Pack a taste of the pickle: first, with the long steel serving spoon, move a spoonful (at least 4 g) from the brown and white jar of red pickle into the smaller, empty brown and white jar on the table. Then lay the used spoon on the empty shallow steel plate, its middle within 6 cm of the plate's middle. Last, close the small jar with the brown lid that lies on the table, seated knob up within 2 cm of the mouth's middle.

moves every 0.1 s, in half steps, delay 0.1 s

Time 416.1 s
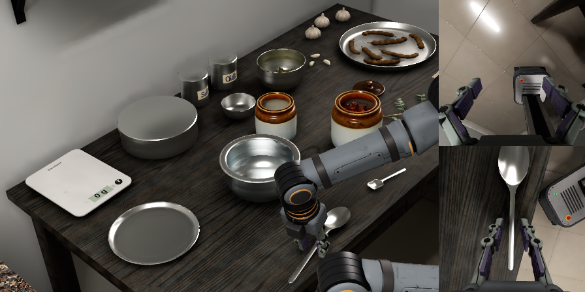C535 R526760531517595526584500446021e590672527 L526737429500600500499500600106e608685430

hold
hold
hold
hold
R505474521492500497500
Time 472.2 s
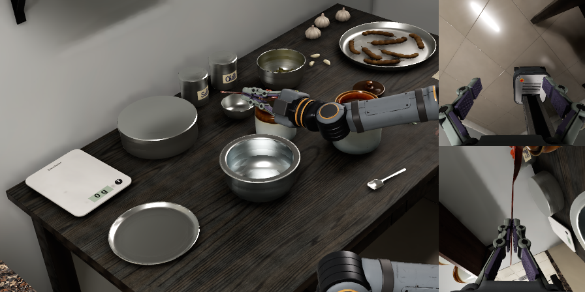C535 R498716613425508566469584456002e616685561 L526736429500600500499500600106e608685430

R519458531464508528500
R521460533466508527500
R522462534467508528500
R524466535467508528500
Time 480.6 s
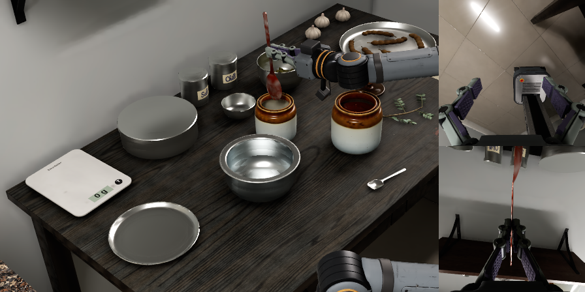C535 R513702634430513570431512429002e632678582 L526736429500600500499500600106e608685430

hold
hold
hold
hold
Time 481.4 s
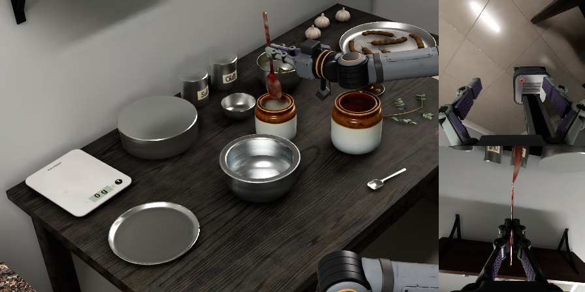C535 R513702634430513570431512429002e632678582 L526736429500600500499500600106e608685430

hold
hold
hold
hold
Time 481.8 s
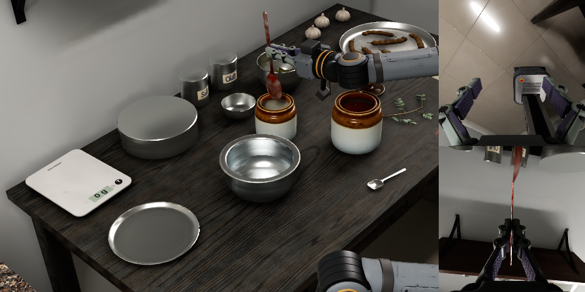C535 R513702634430513570431512429002e632678582 L526736429500600500499500600106e608685430

hold
hold
hold
hold
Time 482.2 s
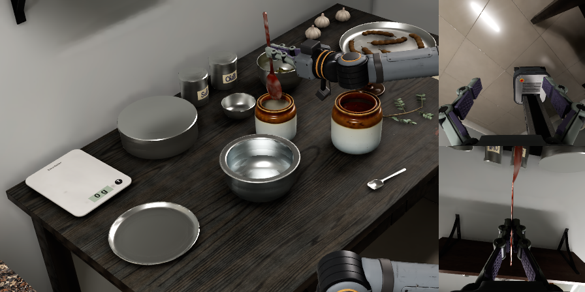C535 R513702634430513570431512429002e632678582 L526736429500600500499500600106e608685430

hold
hold
hold
hold
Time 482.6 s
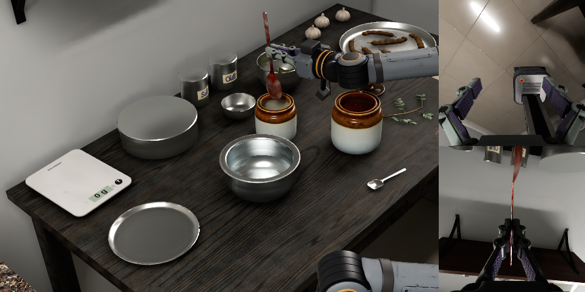C535 R513702634430513570431512429002e632678582 L526736429500600500499500600106e608685430

hold
hold
hold
hold
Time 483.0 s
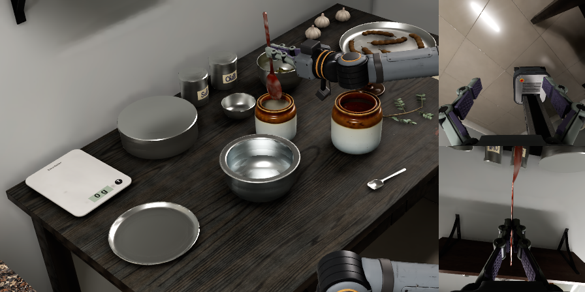C535 R513702634430513570431512429002e632678582 L526736429500600500499500600106e608685430

hold
hold
hold
hold
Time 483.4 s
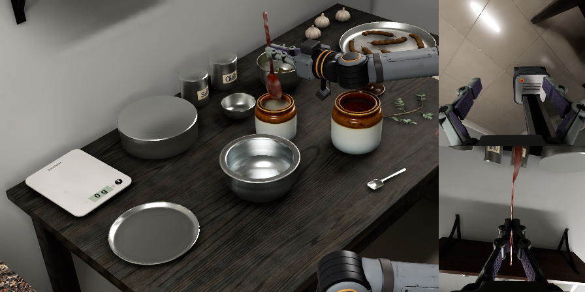C535 R513702634430513570431512429002e632678582 L526736429500600500499500600106e608685430

hold
hold
hold
hold
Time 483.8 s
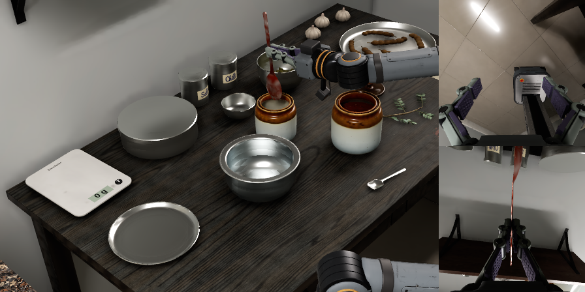C535 R513702634430513570431512429002e632678582 L526736429500600500499500600106e608685430

hold
hold
hold
hold
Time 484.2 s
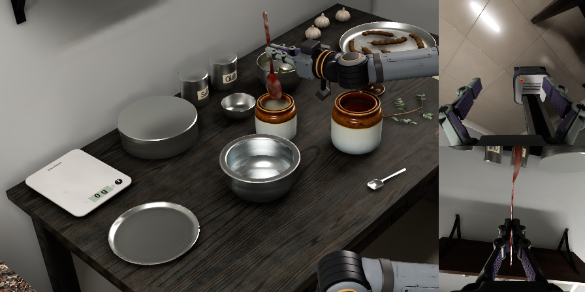C535 R513702634430513570431512429002e632678582 L526736429500600500499500600106e608685430

hold
hold
hold
hold
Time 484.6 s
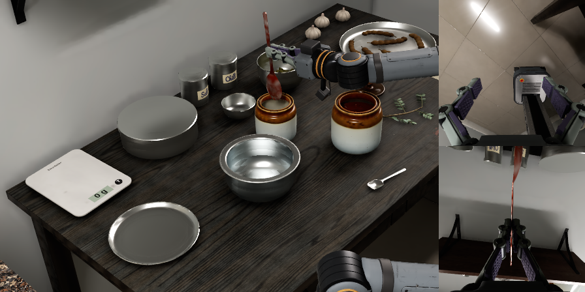C535 R513702634430513570431512429002e632678582 L526736429500600500499500600106e608685430

hold
hold
hold
hold
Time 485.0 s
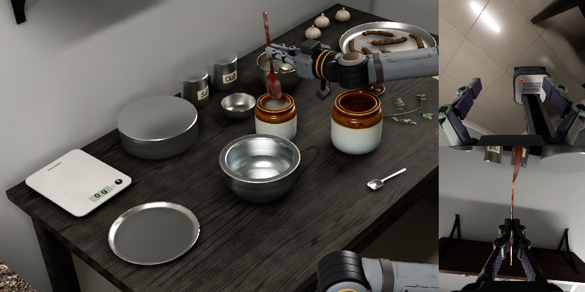C535 R513702634430513570431512429002e632678582 L526736429500600500499500600106e608685430

hold
hold
hold
hold
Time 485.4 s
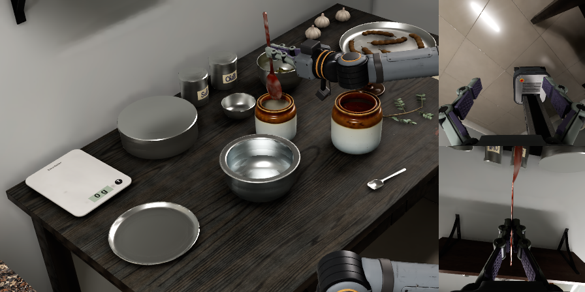C535 R513702634430513570431512429002e632678582 L526736429500600500499500600106e608685430

hold
hold
hold
hold
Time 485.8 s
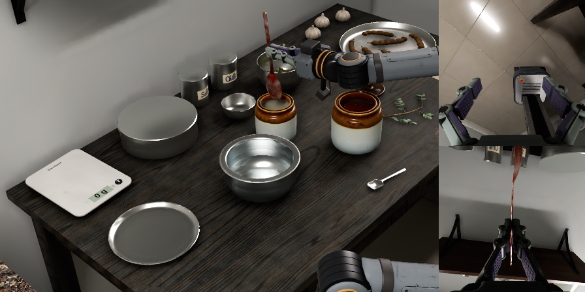C535 R513702634430513570431512429002e632678582 L526736429500600500499500600106e608685430

hold
hold
hold
hold
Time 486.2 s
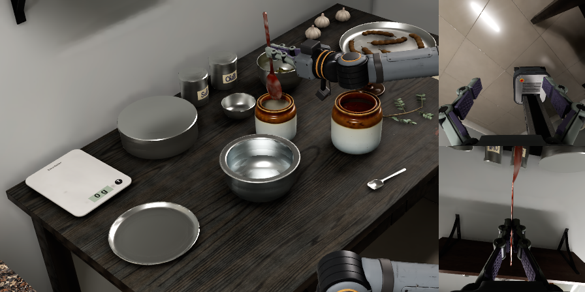C535 R513702634430513570431512429002e632678582 L526736429500600500499500600106e608685430

hold
hold
hold
hold
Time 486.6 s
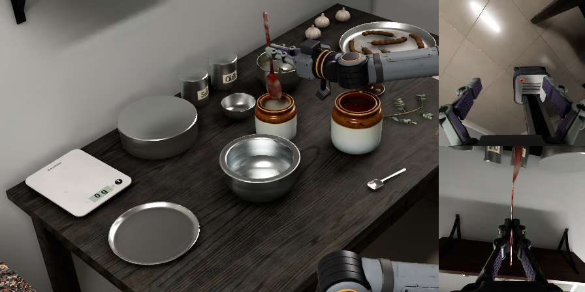C535 R513702634430513570431512429002e632678582 L526736429500600500499500600106e608685430

hold
hold
hold
hold
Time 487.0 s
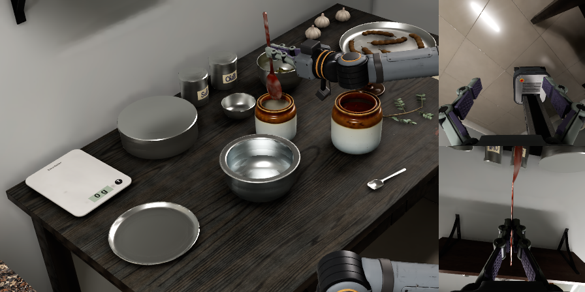C535 R513702634430513570431512429002e632678582 L526736429500600500499500600106e608685430

hold
hold
hold
hold
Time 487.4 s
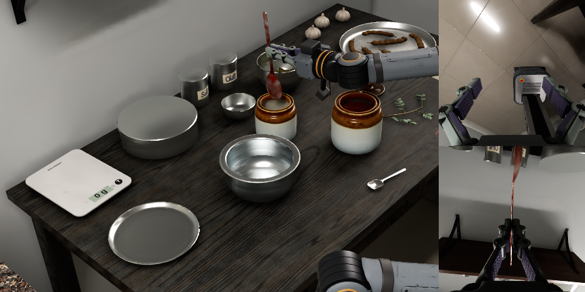C535 R513702634430513570431512429002e632678582 L526736429500600500499500600106e608685430

hold
hold
hold
hold
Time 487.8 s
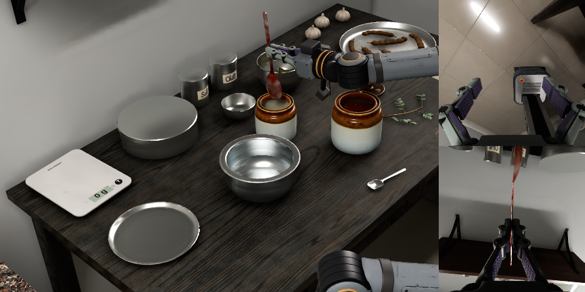C535 R513702634430513570431512429002e632678582 L526736429500600500499500600106e608685430

hold
hold
hold
hold
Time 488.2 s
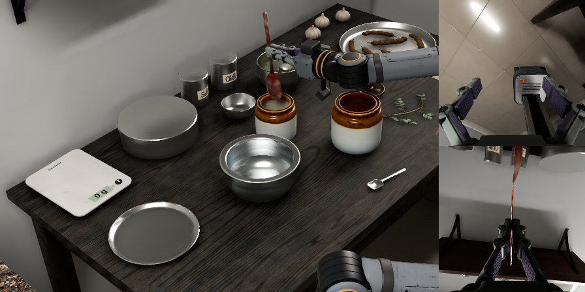C535 R513702634430513570431512429002e632678582 L526736429500600500499500600106e608685430

hold
hold
hold
R490500483510498490500
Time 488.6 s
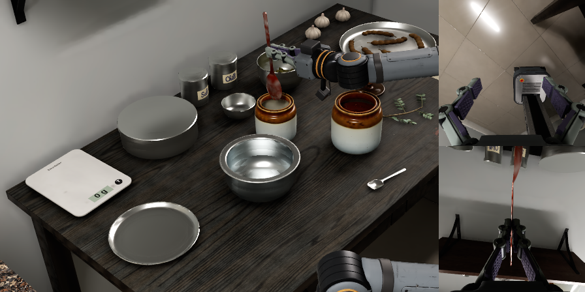C535 R513702634430513570431512429002e632678582 L526736429500600500499500600106e608685430

R476502468523494479500
R466506455531492471500
R462510450536492467500
R463514448538490466500
